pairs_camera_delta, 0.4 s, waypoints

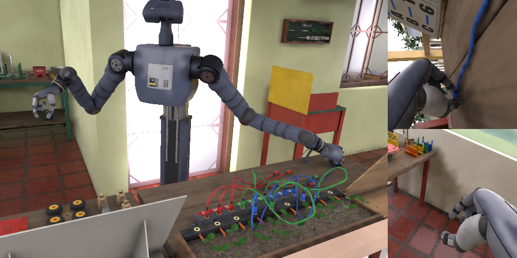R -646 -59 1321, 1 100 -7, -83 -3 -56, 15, tips 15 25 124, 15 68 126, 6 43 74, -10 40 66, -21 39 59. L 677 166 1466, 49 50 72, -76 -15 63, 0, tips 13 -37 124, 15 -60 127, 6 -44 69, -10 -40 61, -20 -39 55. Base. Camera 611, 4 -95 -32

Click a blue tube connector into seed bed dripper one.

R: position x=+1 y=-1 z=+0 rotation rx=+0.0 ry=+0.0 rz=+0.1 grip=-1 thumb thumb_x=+0 thumb_y=+0 thumb_z=+0 index index_x=+0 index_y=+0 index_z=+0 middle middle_x=+0 middle_y=+0 middle_z=+0 ring ring_x=+0 ring_y=+0 ring_z=-1 little little_x=+0 little_y=+0 little_z=+0 | L: position x=+0 y=-3 z=+2 rotation rx=-1.2 ry=-0.8 rz=+2.2 thumb thumb_x=+3 thumb_y=-16 thumb_z=-6 index index_x=+4 index_y=+23 index_z=-9 middle middle_x=+0 middle_y=+0 middle_z=-4 ring ring_x=+0 ring_y=+0 ring_z=-4 little little_x=+0 little_y=-1 little_z=-3 | base forward=+0 left=+0 turn_left=+0.0
